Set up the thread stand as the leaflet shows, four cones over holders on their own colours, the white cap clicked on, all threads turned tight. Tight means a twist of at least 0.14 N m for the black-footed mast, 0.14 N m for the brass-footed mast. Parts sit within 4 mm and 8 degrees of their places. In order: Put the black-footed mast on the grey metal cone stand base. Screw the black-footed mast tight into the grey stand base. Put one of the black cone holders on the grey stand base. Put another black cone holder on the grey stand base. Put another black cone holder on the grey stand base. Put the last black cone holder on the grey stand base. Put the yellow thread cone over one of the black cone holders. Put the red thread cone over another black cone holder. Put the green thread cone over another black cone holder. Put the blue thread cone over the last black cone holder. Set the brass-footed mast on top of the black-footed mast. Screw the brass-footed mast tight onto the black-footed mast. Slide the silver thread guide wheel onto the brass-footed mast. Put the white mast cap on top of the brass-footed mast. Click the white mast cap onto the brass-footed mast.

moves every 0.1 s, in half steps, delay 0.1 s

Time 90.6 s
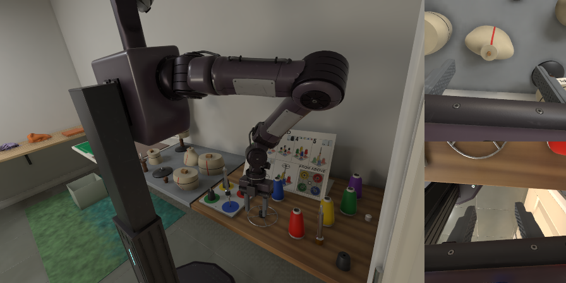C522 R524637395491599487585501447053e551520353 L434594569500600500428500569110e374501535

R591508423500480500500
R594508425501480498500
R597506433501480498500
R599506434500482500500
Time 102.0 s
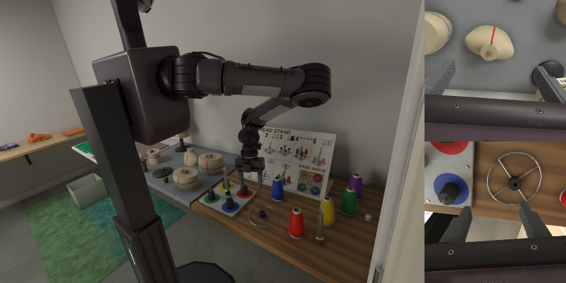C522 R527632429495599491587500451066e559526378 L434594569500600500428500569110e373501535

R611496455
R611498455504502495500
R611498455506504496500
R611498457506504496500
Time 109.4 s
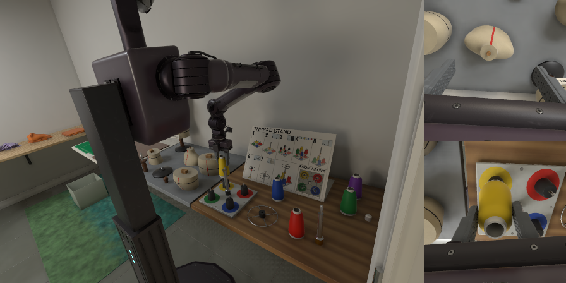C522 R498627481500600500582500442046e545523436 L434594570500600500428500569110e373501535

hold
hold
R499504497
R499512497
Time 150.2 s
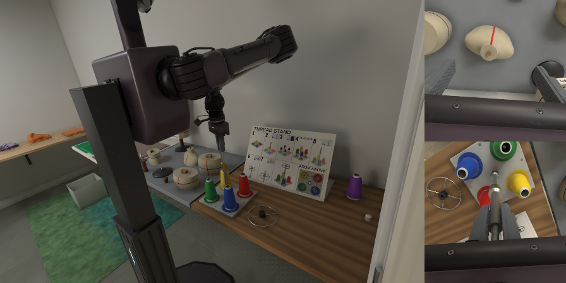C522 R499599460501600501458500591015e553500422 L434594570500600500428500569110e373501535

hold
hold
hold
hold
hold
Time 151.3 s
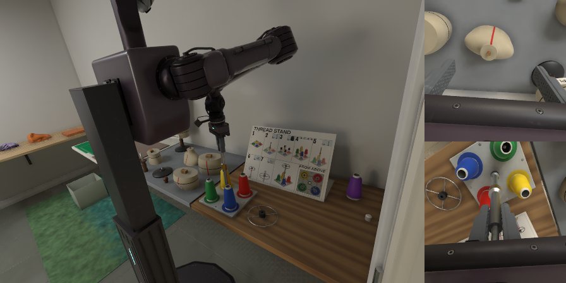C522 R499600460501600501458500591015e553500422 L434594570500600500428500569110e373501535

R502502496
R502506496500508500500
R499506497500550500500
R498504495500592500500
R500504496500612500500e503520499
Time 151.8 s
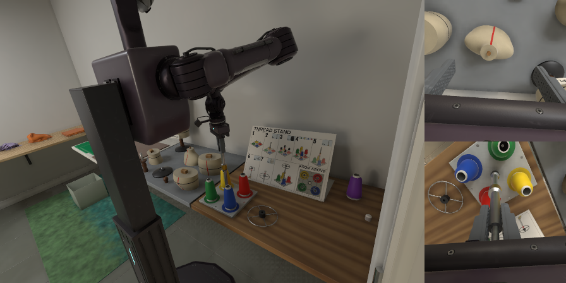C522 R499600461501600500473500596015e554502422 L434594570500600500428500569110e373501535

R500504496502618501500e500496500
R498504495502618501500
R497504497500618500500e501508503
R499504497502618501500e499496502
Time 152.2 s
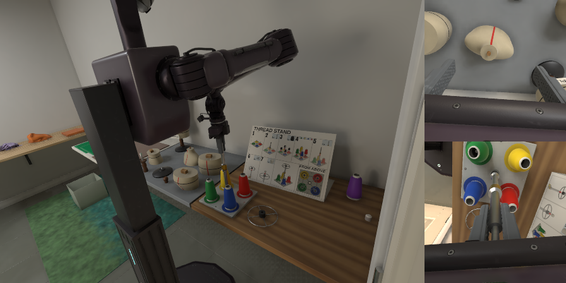C522 R499600460501600500555499584015e554503422 L434594570500600500428500569110e373501535

R500504496502616501500
R500504496502616501500e501512498
R499504497502618501500e500500500
R499504497502618501500e496494505
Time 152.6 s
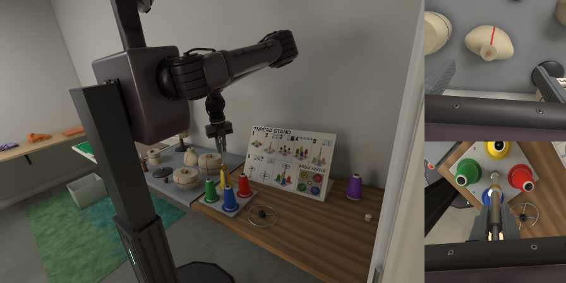C522 R499600460500600500599500512015e554503421 L434594570500600500428500569110e373501535

R500504496502618501500
R500504496502618501500e501508498
R499504497501618498500e497496507
R499504497501618498500
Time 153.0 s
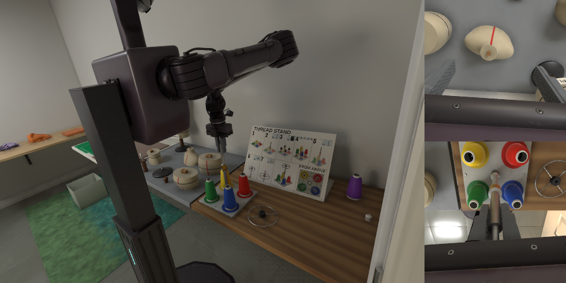C522 R499600460500600500572500431015e554503421 L434594570500600500428500569110e373501535

R500504496503618499500e503512497
R500504496502618501500e497496503
R500504496500618500500e495496506
R500504496500618500500
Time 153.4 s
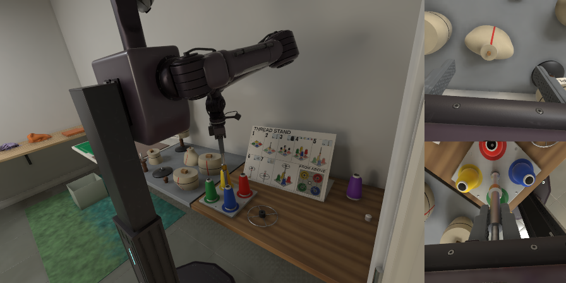C522 R499600460500600500493500400015e554503421 L434594570500600500428500569110e373501535

R500504496500618500500e498506504
R500504496500616500500e497494505
R500504496500618500500
R500504496500618500500e503520497
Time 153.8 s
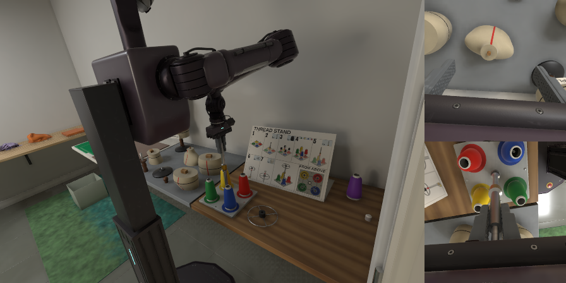C522 R499600460500600500418500442015e554503421 L434594570500600500428500569110e373501535

R500504496500610500500
R498504495500568500500
R500504496500524500500
hold
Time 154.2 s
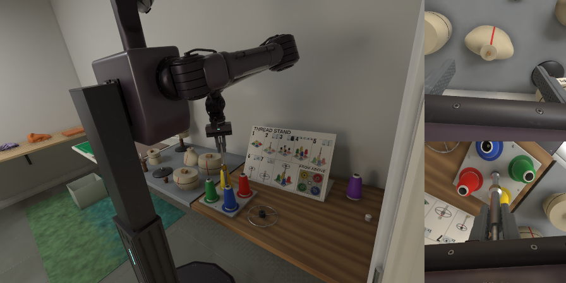C522 R499601460500600500401500511015e555506421 L434594570500600500428500569110e373501535

hold
R498504495500500500512
hold
hold
hold
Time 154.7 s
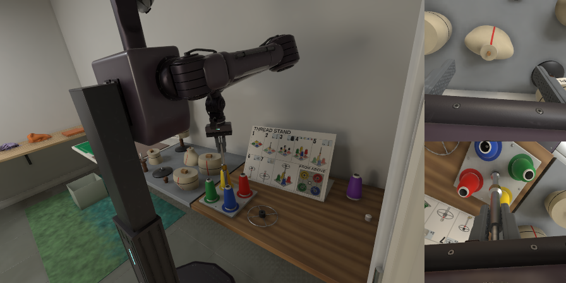C522 R499601460500600500401500513015e555506421 L434594570500600500428500569110e373501535

R499500497500494500500
R501496498500454500500e496488505
R501494498500410500500
R499496497500390500500e495476506
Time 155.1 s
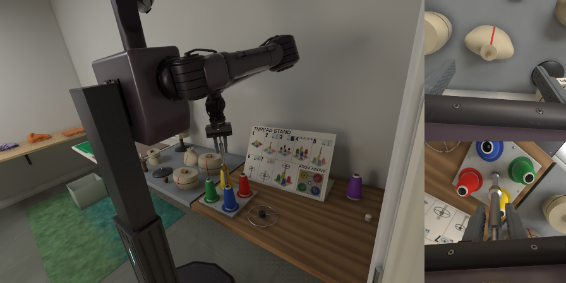C522 R499601460500600500400500498027e554506421 L434594570500600500428500569110e373501535

R500498496500386500500
R502498496501386498500
R499500497500386500500e495478506
R499500497500386500500
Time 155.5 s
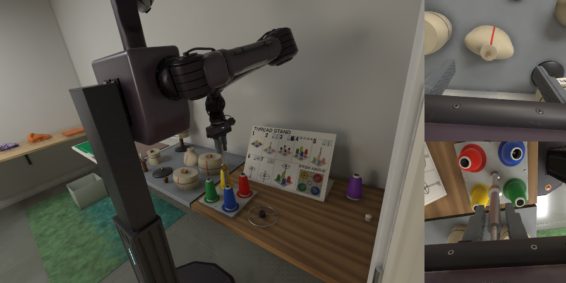C522 R499600460501600500435500424027e553501422 L434594570500600500428500569110e373501535

R499500497500386500500
R500498496500386500500e490478507
R502498496500386500500
R501498498500388500500
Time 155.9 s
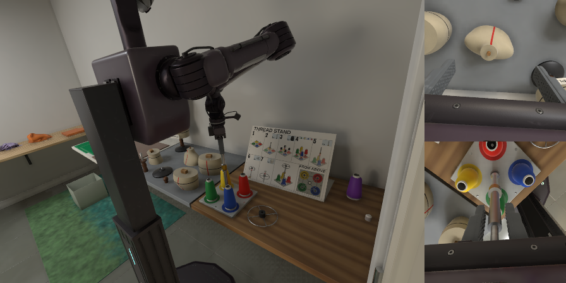C522 R499601460500600500516500401027e552496423 L434594570500600500428500569110e373501535

R499500497500388500500e490476508
R499500497500386500500
R502498496500386500500
R502498496500386500500e489476506
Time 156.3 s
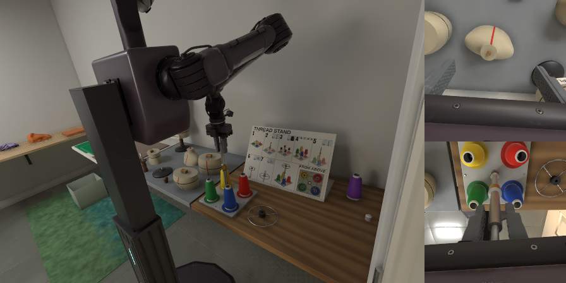C522 R499601460500600500585500447027e549491425 L434594570500600500428500569110e373501535

R499498497500386500500
R499500497500388500500
R499500497500386500500e482476509
R502500496500386500500
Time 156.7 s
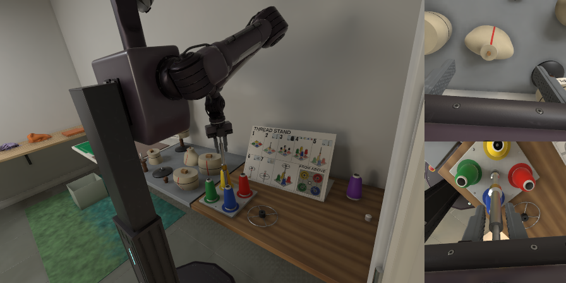C522 R499600460501600500596499529027e547486426 L434594570500600500428500569110e373501535

R499498497500386500500
R499498497500386500500e481474509
R502500496500388500500
R500500496500388500500
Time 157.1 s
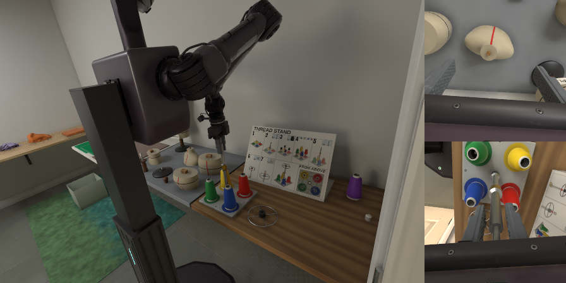C522 R499600460501600500539499592027e543480428 L434594570500600500428500569110e373501535

R500498496500386500500
R499498497500386500500e474474512
R499500497500394500473
R501500498500434500500
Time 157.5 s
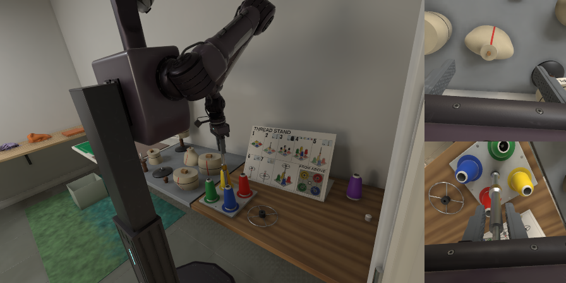C522 R499600460500600501456500590027e538475430 L434594570500600500428500569110e373501535

hold
R502498496
hold
hold
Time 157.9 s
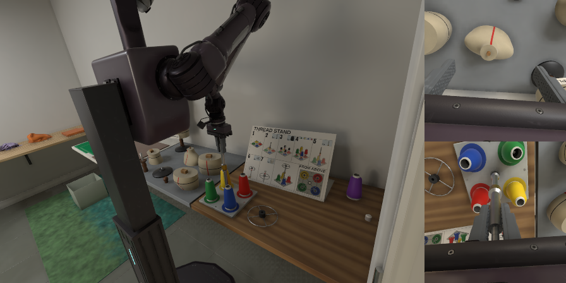C522 R499601460500600501432500574015e536473431 L434594570500600500428500569110e373501535

R499498497500508500500
R499498497500548500500
R500498496500590500500
R500498496500608500500e521522492
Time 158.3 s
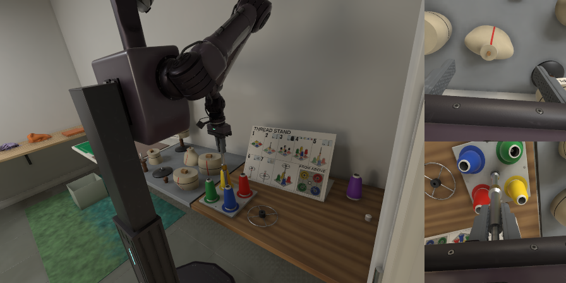C522 R499601460500600500444500583015e537474430 L434594570500600500428500569110e373501535

R502498496500612500500
R500498496500614500500
R500498496500614500500e519524493
R500498496500614500500
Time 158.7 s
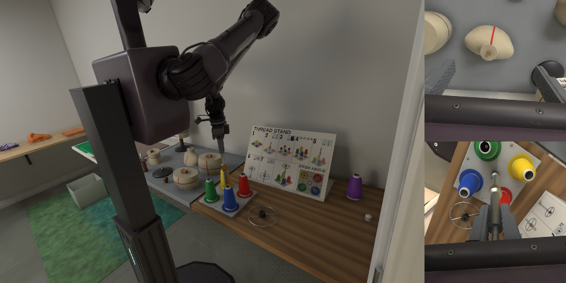C522 R499601460500600500524500597015e542480428 L434594570500600500428500569110e373501535

R500498496502614501500
R500498496502614501500e518524491
R500498496502614501500
R500498496502614501500
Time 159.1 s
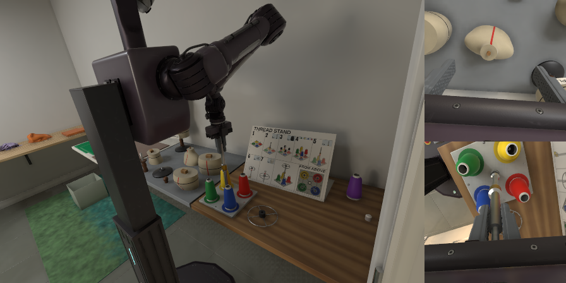C522 R499601461500600500589500545015e546485427 L434594570500600500428500569110e373501535

R500498496502614501500e512524492
R500498496502614501500
R500498496501614498500
R498498495501614498500e511522496
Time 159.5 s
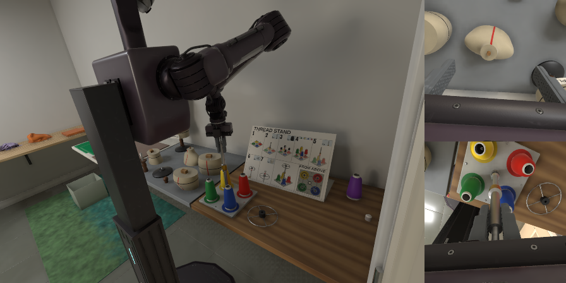C522 R499601461500600500592500461015e549490425 L434594570500600500428500569110e373501535

R500498496503614499500
R498498495501614498500
R498498495500614500500e505520498
R498498495500614500500
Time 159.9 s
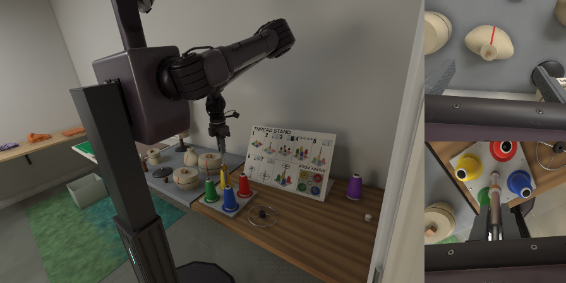C522 R499601460500600500531500405015e552496423 L434594570500600500428500569110e373501535

R497498497500612500500
R499498497500614500500e507520494
R499498497500614500500
R499498497500614500500
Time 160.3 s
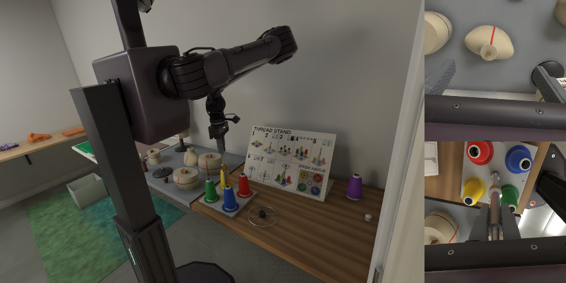C522 R499601460500600500448500415015e553500422 L434594570500600500428500569110e373501535

R499498497500614500500e503518497
R499498497500614500500
R499498497500604500500e499494502
R499498497500566500500e495480506
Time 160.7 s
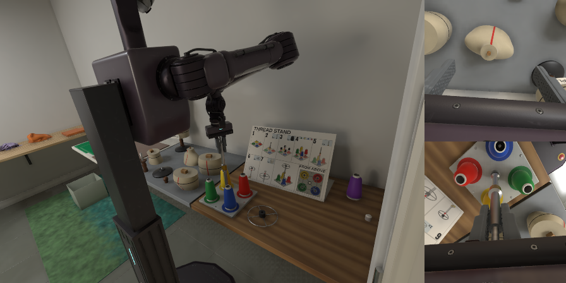C522 R499601460500600500401500484015e554505421 L434594570500600500428500569110e373501535

R499498497501524498500
hold
hold
R500498496500500500512
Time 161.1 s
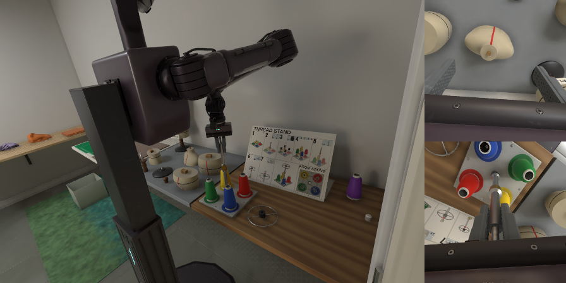C522 R499601460500600500401500513015e554502422 L434594570500600500428500569110e373501535

hold
hold
R499498497
hold
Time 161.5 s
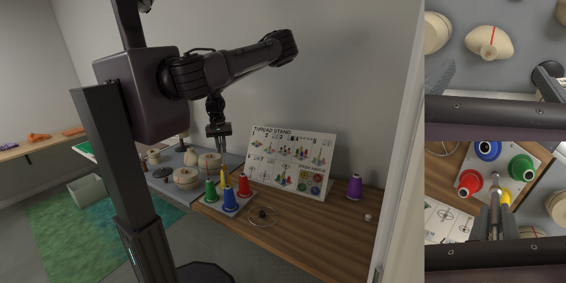C522 R499601460500600500401500513017e554502422 L434594570500600500428500569110e373501535

hold
R502500496500492500500
R502500496500452500500
R499500497500410500500e495482506
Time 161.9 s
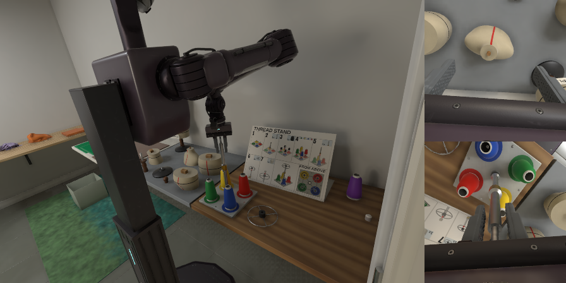C522 R499601460500600500400500506027e554502422 L434594570500600500428500569110e373501535

R499498497500390500500
R499498497500386500500
R499500497500386500500e492478507
R500500496500388500500
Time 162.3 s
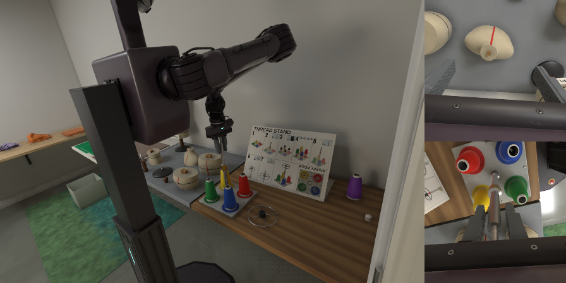C522 R499601460500600500427500431027e553499423 L434594570500600500428500569110e373501535

R500498496500386500500
R500498496500386500500e490476507
R501498498500386500500
R501500498500386500500e487474509
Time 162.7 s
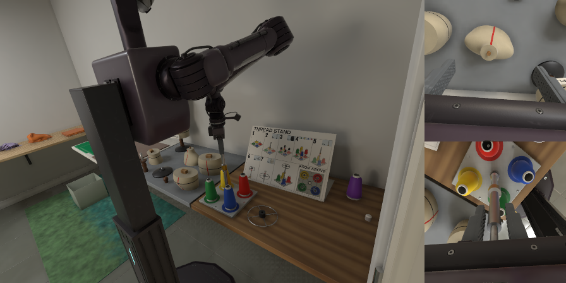C522 R499601460500600500505500400027e551493424 L434594570500600500428500569110e373501535

R501500498502388501500
R500498496500388500500
R500498496500386500500e485476508
R499498497500386500500
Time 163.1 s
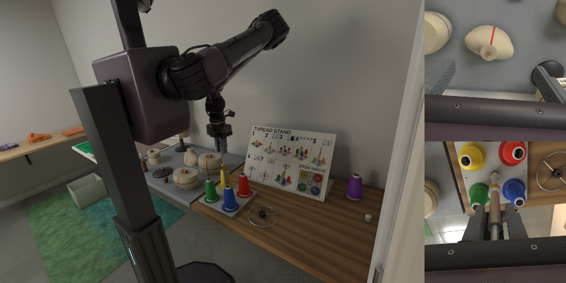C522 R499601460500600500579500438027e548488426 L434594570500600500428500569110e373501535

R499500497500388500500
R501500498500386500500e485476508
R501498498500386500500
R499498497502386501500e481472507
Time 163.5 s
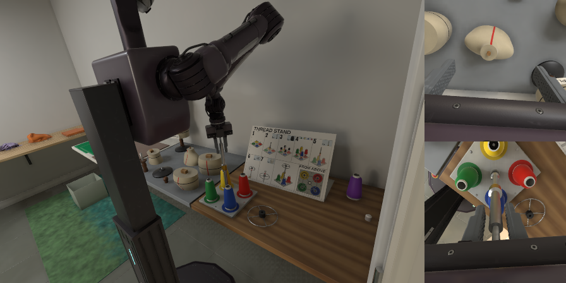C522 R499601460501600500598499519027e545483428 L434594570500600500428500569110e373501535

R500500496500386500500
R500498496500386500500
R499498497500388500500e478476510
R502500496500386500500
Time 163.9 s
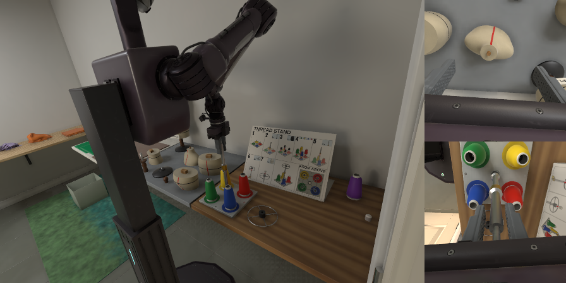C522 R499601460500600500549500587027e540477429 L434594570500600500428500569110e373501535

R499500497500386500500e489492506
R499498497500388500500e495498502
R500498496500386500500
R502500496500394500473
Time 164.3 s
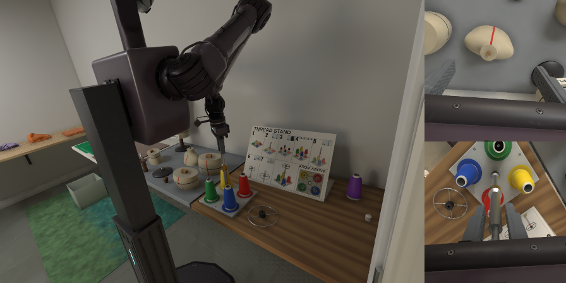C522 R499601460500600500467500594027e537474431 L434594570500600500428500569110e373501535

R501500498500434500500
R499498497500476500500
hold
hold
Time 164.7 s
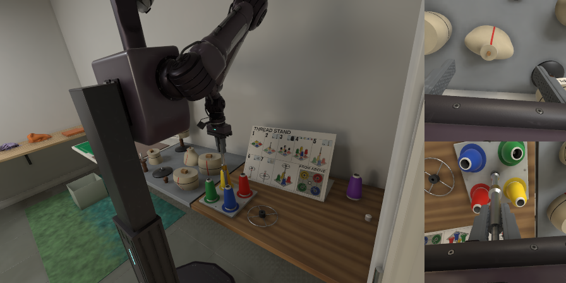C522 R499601460500600500432500573015e534472431 L434594570500600500428500569110e373501535

hold
R499498497500508500500
R499498497500548500500
R501498498500592500500
R502498496500610500500
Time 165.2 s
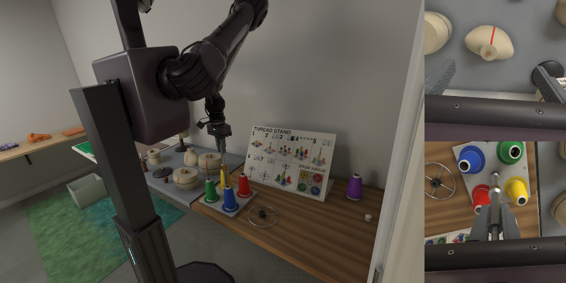C522 R499601460500600500444500583015e535473431 L434594570500600500428500569110e373501535

R500498496500612500500e521522492
R500498496500614500500
R500498496500614500500
R500500496500614500500
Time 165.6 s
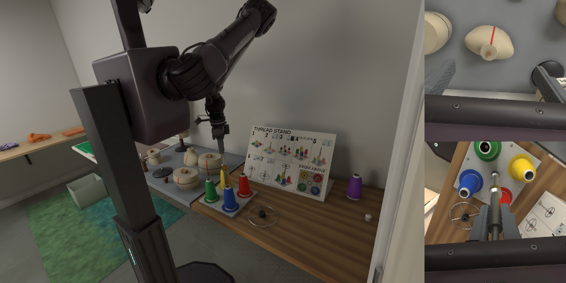C522 R499601461500600500535500594015e542480428 L434594570500600500428500569110e373501535

R500500496500614500500e518522495
R500500496500614500500
R500500496500614500500
R500500496500614500500
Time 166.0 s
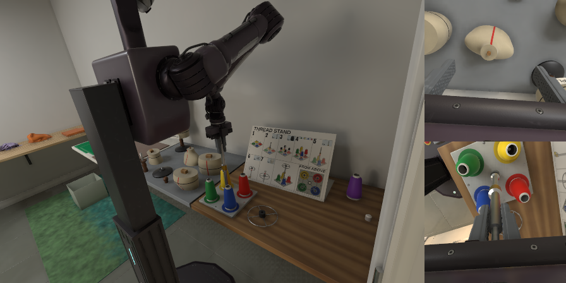C522 R499601461500600500589500545015e545483427 L434594570500600500428500569110e373501535

R500500496500614500500e511522496
R500500496500614500500
R498500495500614500500
R498500495500614500500
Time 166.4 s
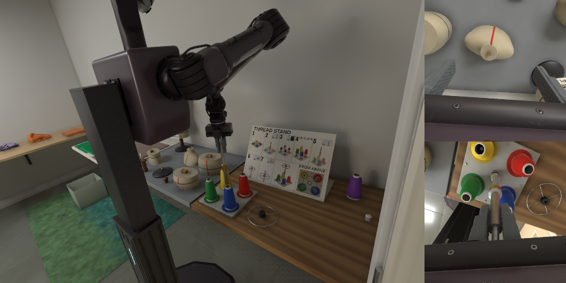C522 R499601461500600500592500461015e548489426 L434594570500600500428500569110e373501535

R498500495500614500500e508520497
R498500495500612500500
R498500495500612500500
R498500495500614500500
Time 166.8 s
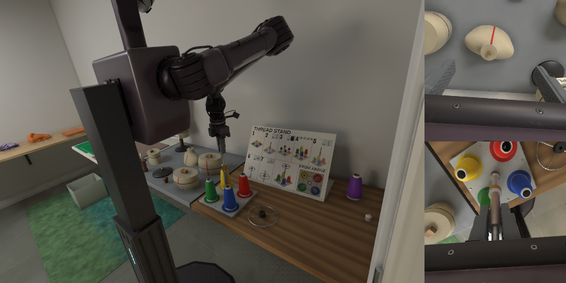C522 R499601461500600500531500405015e551494424 L434594570500600500428500569110e373501535

R497500497500614500500e505520498
R497500497500614500500
R497500497500614500500
R499500497500614500500e506522496
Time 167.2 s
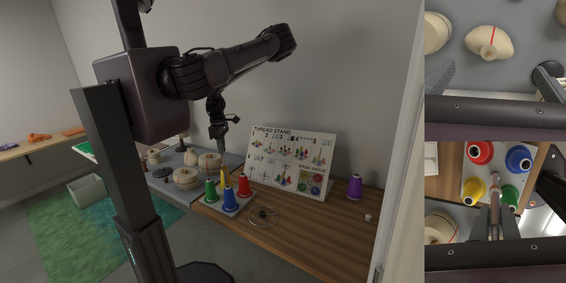C522 R499601460500600500448500414015e553499422 L434594570500600500428500569110e373501535

R499500497500614500500
R499500497500614500500
R499500497500606500500e503516497
R499500497500566500500
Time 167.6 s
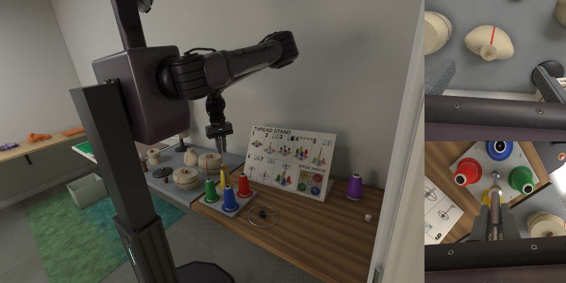C522 R499601460500600500401500484015e554504421 L434594570500600500428500569110e373501535

hold
R499500497500504500500
hold
hold
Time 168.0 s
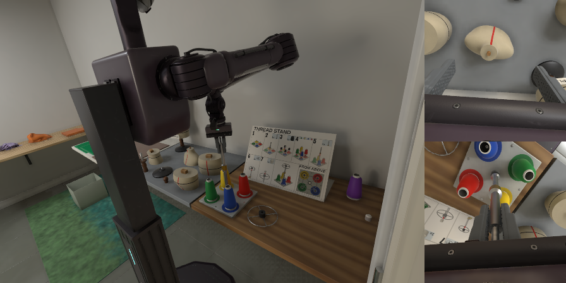C522 R499601460500600500401500513015e554505421 L434594570500600500428500569110e373501535

R499500497500500500512
hold
hold
hold
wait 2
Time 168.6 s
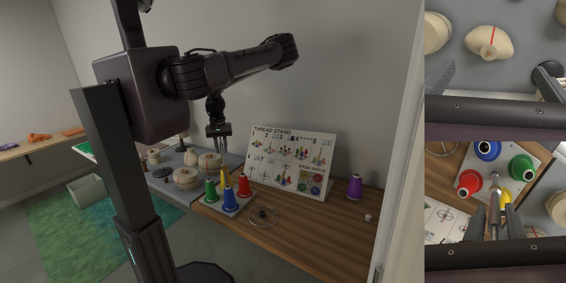C522 R499601460500600500401500513027e554505421 L434594570500600500428500569110e373501535

R502498496500492500500
R502498496500452500500
R500498496500408500500
R499498497500390500500e495478506
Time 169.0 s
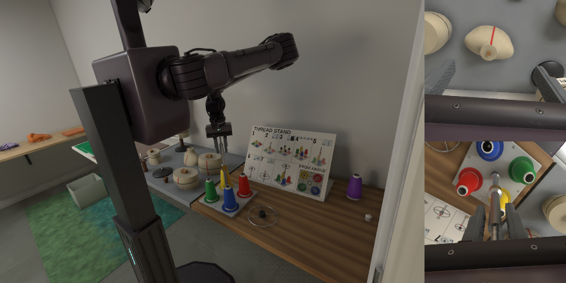C522 R499601460500600500400500498027e554505421 L434594570500600500428500569110e373501535

R499500497500386500500
R499500497500386500500
R500498496500386500500e492478507
R502498496500388500500
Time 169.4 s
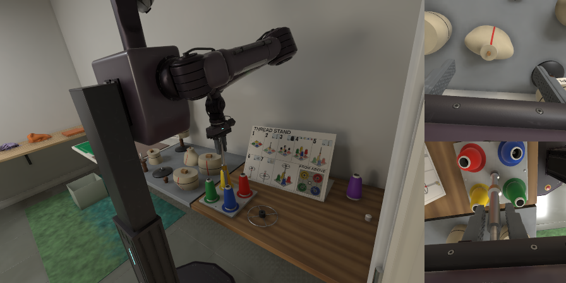C522 R499601460500600500435500424027e553501423 L434594570500600500428500569110e373501535

R502500496500386500500e490476508
R499500497502386501500
R499498497502386501500
R499498497500388500500e490476508
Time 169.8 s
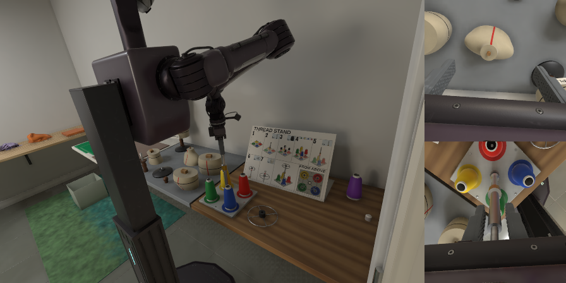C522 R499601460500600500526500403027e551494424 L434594570500600500428500569110e373501535

R499498497501386498500
R499498497500386500500
R502500496500386500500e489476506
R501500498500388500500
